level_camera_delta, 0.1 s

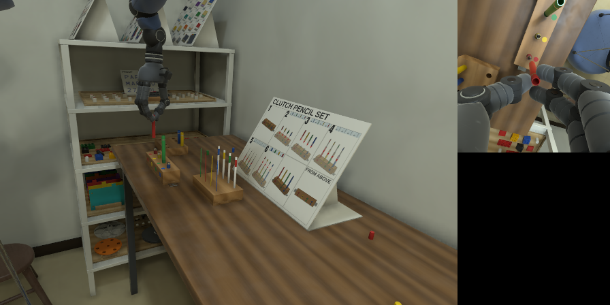R -256 229 1045, -3 99 -10, -66 -9 -75, 0, tips 0 -13 176, 15 12 178, -15 5 176. Base. Camera 412, 2 32 95, 100 -5 0

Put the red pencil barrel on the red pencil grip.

R501504500t500506498i500492497m500500500 B500500500
